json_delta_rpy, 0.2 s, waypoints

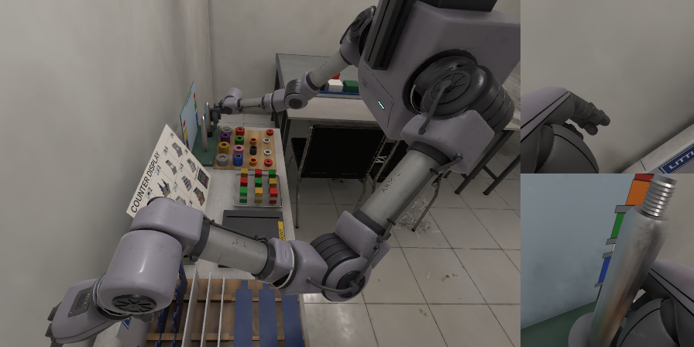R 581 -544 887, 25 24 -94, 63 -78 -3, 34, tips 15 13 124, 23 78 126, 5 45 62, -12 43 55, -28 40 51. L 615 441 1146, 0 -2 -100, -100 1 0, 96, tips 15 12 123, 26 -105 124, 5 -106 125, -16 -106 122, -40 -102 103. Base. Camera 402 605 1633, -7 -73 -68, -100 3 7

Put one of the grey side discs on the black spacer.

{"right": {"position": {"x": 0.5, "y": -0.9, "z": -7.0}, "rotation": {"roll": -0.3, "pitch": 0.0, "yaw": -0.7}, "grip": 0.20, "thumb": {"thumb_x": 2.0, "thumb_y": 13.5, "thumb_z": -1.2}, "index": {"index_x": -1.0, "index_y": -12.7, "index_z": -2.2}, "middle": {"middle_x": 0.0, "middle_y": -0.5, "middle_z": 0.2}, "ring": {"ring_x": 0.3, "ring_y": -1.2, "ring_z": 1.2}, "little": {"little_x": 0.2, "little_y": 0.1, "little_z": -0.1}}, "left": {"position": {"x": -0.5, "y": 0.0, "z": -0.4}, "rotation": {"roll": -0.1, "pitch": 0.0, "yaw": 0.0}}, "base": {"forward": -0.3, "left": 0.0, "turn_left": 0.0}}
